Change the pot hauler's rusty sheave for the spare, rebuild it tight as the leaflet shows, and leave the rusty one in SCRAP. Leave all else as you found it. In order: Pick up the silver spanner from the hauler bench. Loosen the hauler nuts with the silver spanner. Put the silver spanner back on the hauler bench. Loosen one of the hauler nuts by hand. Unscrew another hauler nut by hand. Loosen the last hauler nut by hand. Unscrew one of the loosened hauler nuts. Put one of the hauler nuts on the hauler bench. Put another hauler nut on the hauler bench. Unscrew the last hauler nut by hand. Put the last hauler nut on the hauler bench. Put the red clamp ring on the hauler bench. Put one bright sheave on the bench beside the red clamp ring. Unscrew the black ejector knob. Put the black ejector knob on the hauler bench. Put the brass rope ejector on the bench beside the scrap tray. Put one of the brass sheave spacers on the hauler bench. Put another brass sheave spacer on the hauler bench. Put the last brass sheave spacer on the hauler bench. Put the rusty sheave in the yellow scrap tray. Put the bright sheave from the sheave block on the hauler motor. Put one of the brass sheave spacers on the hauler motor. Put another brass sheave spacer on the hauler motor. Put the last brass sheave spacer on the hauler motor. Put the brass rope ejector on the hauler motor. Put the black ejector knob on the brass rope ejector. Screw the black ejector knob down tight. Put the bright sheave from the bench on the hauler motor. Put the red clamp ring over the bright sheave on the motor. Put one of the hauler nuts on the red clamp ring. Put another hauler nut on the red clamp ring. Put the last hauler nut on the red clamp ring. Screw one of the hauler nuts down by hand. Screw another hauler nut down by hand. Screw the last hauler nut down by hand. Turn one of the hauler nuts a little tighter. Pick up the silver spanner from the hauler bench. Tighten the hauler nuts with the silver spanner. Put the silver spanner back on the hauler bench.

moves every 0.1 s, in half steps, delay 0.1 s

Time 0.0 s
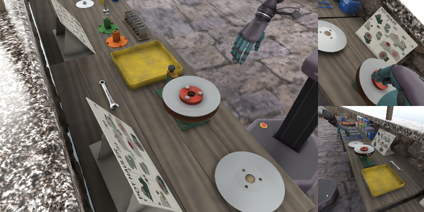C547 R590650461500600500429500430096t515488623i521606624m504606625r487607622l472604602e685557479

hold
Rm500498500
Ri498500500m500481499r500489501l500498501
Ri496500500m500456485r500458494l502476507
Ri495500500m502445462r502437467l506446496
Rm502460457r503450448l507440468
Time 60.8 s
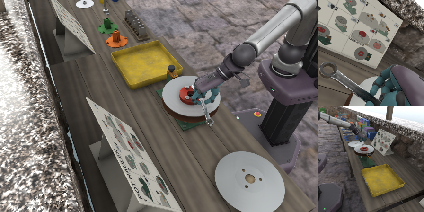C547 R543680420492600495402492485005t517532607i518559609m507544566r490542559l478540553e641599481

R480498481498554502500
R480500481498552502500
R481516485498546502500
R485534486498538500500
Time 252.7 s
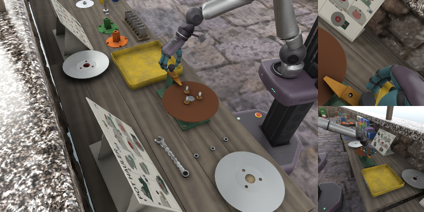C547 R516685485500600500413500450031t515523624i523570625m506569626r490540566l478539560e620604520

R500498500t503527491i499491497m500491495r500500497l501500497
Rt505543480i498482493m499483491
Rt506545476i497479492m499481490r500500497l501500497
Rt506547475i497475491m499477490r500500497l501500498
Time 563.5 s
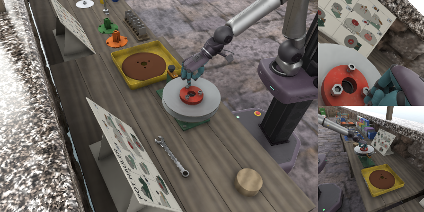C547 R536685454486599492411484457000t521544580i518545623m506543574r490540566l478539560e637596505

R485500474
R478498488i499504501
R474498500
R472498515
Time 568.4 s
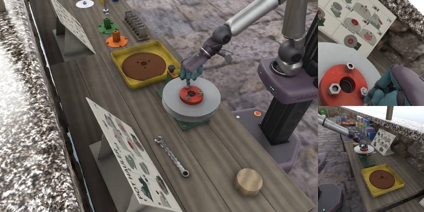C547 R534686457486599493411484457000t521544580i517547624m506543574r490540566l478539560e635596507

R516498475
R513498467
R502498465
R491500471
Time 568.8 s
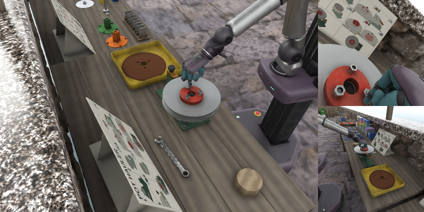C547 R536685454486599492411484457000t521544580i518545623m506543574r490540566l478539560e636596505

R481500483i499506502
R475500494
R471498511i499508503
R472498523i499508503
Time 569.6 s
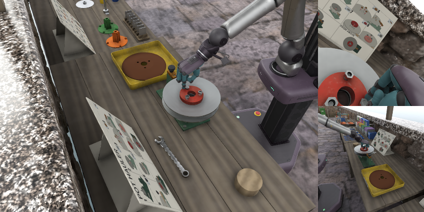C547 R530686454486599493411484457000t521544580i517553626m506543574r490540566l478539560e632598505

R521498519i501496499
R528498509i500498499
R528498497i500498500
R526498485i500498499
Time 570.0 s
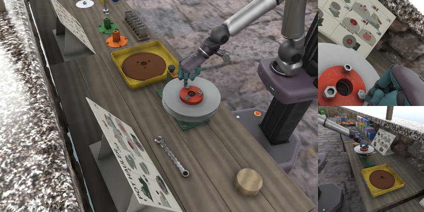C547 R532686457486599492411484457000t521544580i517550625m506543574r490540566l478539560e634597507

R520498476i500499500
R513500467
R504500463
R491500471
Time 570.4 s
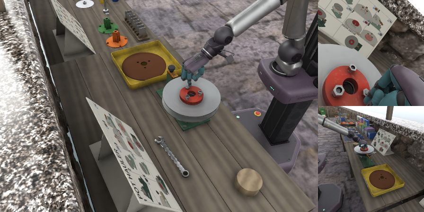C547 R536685455486599492411484457000t521544580i518546624m506543574r490540566l478539560e636596506

R481498483i499504501
R473498495i499506502
R471498511
R473498523i499508503
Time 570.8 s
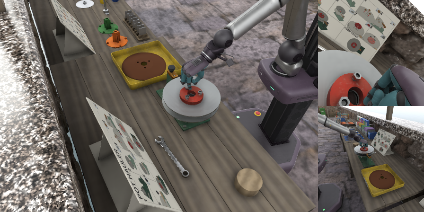C547 R534686450486599492411484456000t521544580i518542622m506543574r490540566l478539560e634597503

R478498534i498510504
R481498544i497513505
R486498551i497515506
R493498554i497516506
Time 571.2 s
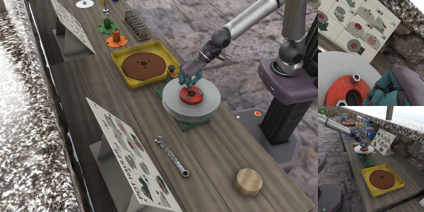C547 R533686450487599492412484455000t521544580i519539620m506543574r490540566l478539560e632598505

R501498555i497516505
R505500550i497515504
R504500538i496513503
R504500524i496512502
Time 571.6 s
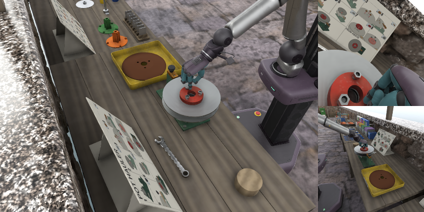C547 R535685452487599491412484455000t521544580i519546624m506543574r490540566l478539560e634597507

R500500510
R508502474i496512502
R513500467i497511502
R514500463
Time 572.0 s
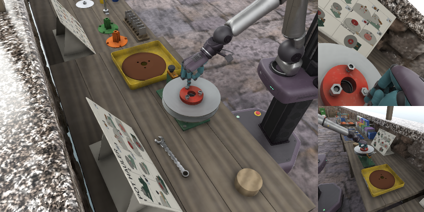C547 R535685457486599493411484457000t521544580i517547624m506543574r490540566l478539560e636596507

R503496461i496513503
R490492463
R481494461i499502500
R481496459i501495499
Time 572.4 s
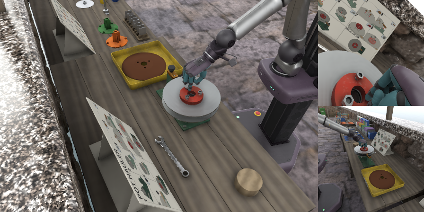C547 R536685448486599493411484456000t521544580i516555627m506543574r490540566l478539560e635597502

R487498462i501494498
R497500462
R506498466
R513498469
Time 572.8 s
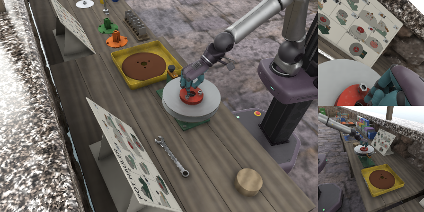C547 R533685443486599493411484456000t521544580i517548624m506543574r490540566l478539560e633598499

R509498470i499503501
R502496467i499504502
R493498471
R484498478i499504502
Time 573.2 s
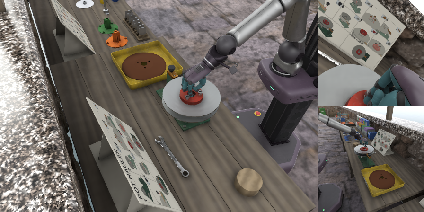C547 R535685438486599493411484456000t521544580i518545623m506543574r490540566l478539560e634598496

R476498492
R470498505
R471498519i499505502
R475498531
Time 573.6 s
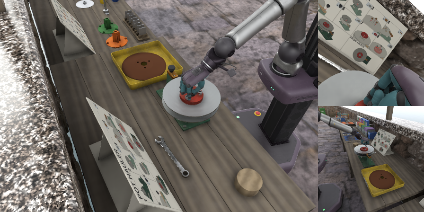C547 R532685434486599492412484456000t521544580i518545624m506543574r490540566l478539560e631599494

R482498540i499506502
R495500541
R512498532i500501500
R520498523i500497499
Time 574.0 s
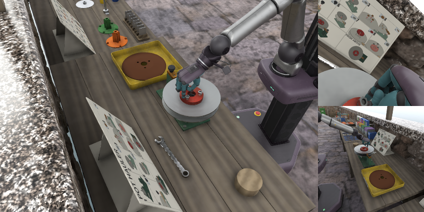C547 R529685440486599493411484457000t521544580i517552626m506543574r490540566l478539560e630599497

R524498512i501496499
R529500501
R527498489
R523498480
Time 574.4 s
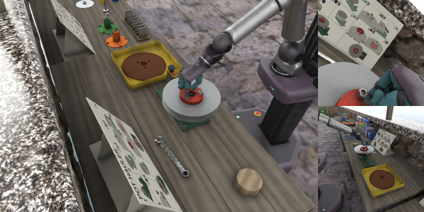C547 R532685441486599493411484457000t521544580i517548625m506543574r490540566l478539560e633598498

R515498471
R508498464
R493498471i499503501
R484500478i499504501
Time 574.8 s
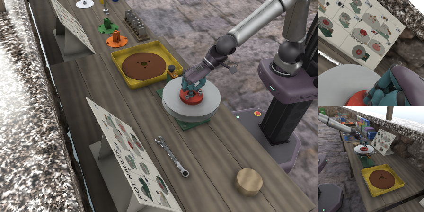C547 R535685437486599493411484457000t521544580i518544623m506543574r490540566l478539560e633598495

R474498492
R470498503i499505502
R471498517i498507502
R475498531
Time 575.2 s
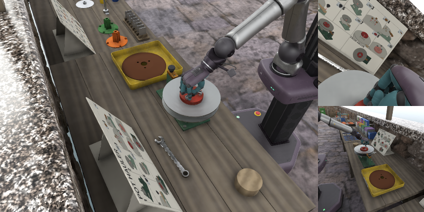C547 R532685434486599492412484456000t521543580i518544623m506543574r490540566l478539560e630600494

R482498540
R494500546i499505502
R510500535i499501500
R521500525
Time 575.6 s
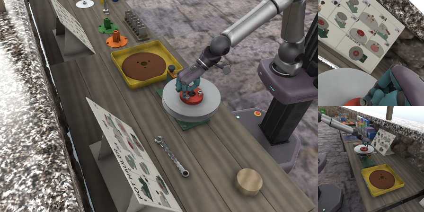C547 R529685439486599492411484457000t521544580i517551626m506543574r490540566l478539560e629600496

R524498512i500496499
R527500501
R527498489
R525498479i501497499
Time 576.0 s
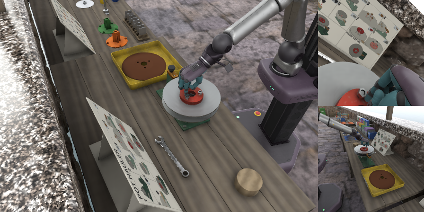C547 R532685442486599493411484457000t521544580i517551625m506543574r490540566l478539560e632598498

R517498469i500498499
R510498462
R501498471
hold
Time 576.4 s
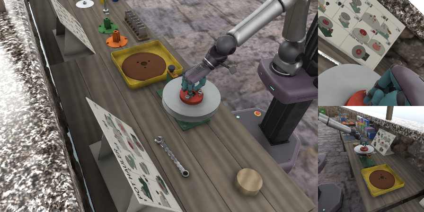C547 R535685437486599493411484456000t521544580i518544623m506543574r490540566l478539560e633598495

R500500498
Ri499503501
hold
Ri499504502
R498498502
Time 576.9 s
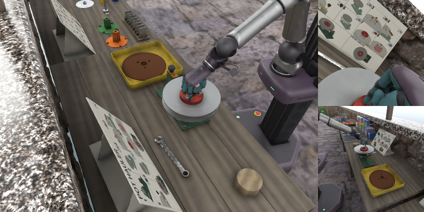C547 R535685436486599493411484456000t521544580i518545623m506543574r490540566l478539560e633599495

R492498499
R483498495
R475498498
R470498505
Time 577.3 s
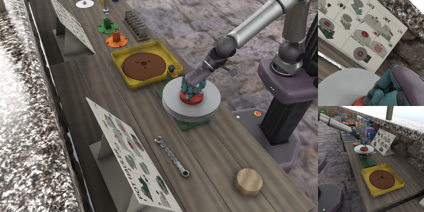C547 R534685435486599493411484456000t521544580i518544623m506543574r490540566l478539560e633599494

R473498519i499506502
R477498530i499507502
R484498539
R497500541
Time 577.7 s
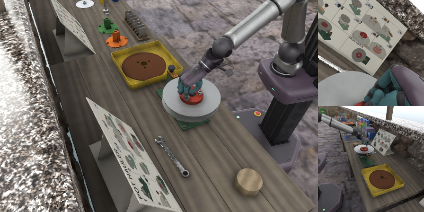C547 R530685436486599492412484456000t521544580i517551625m506543574r490540566l478539560e630600495

R511500531i500497499
R520498521i500499500
R524498512i500502501
R529500501i500501500
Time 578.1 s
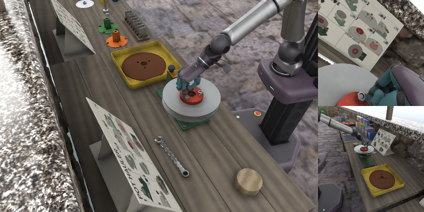C547 R530685441486599493411484457000t521544580i517552625m506543574r490540566l478539560e630599498

R527498489i500498499
R523498478i500496499
R515498469i501495499
R509500460i501495499
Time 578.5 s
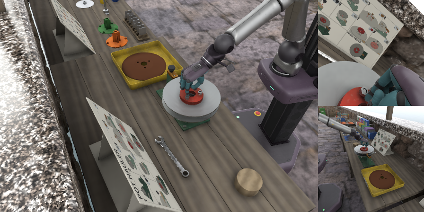C547 R534685441486599493411484457000t521544580i517550625m506543574r490540566l478539560e634598497

R497498462i500498499
R484500476i500501500
R476498492i499504501
R474498504i499504502
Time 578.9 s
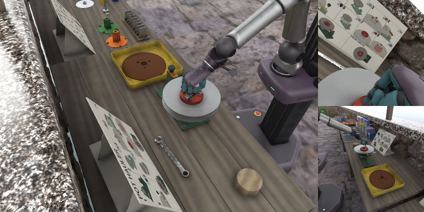C547 R534685435486599493411484456000t521544580i518543623m506543574r490540566l478539560e632599494

R475498519i499506503
R477498530i499506503
R482498540i499508503
R490500548i499506502
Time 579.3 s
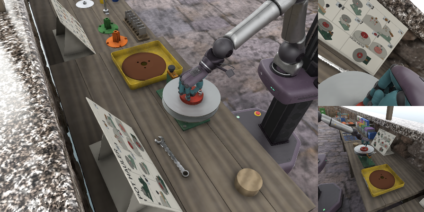C547 R531685434486599492412484456000t521544580i518544623m506543574r490540566l478539560e630600494

R507502541i499500500
R521498525
R526498510i500497499
R528498499
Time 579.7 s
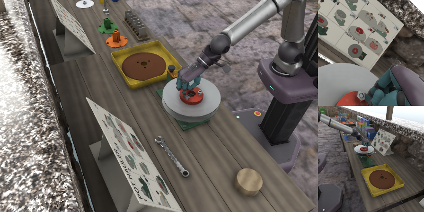C547 R530686441486599492411484457000t521544580i517551626m506543574r490540566l478539560e630599498

R527498489
R523498480i500498499
R515498469
R508498462
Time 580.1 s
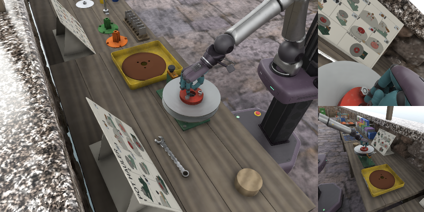C547 R534686441486599493411484457000t521544580i517546624m506543574r490540566l478539560e634598497

R494498466
R484500478
R476498492i499505502
R472498505
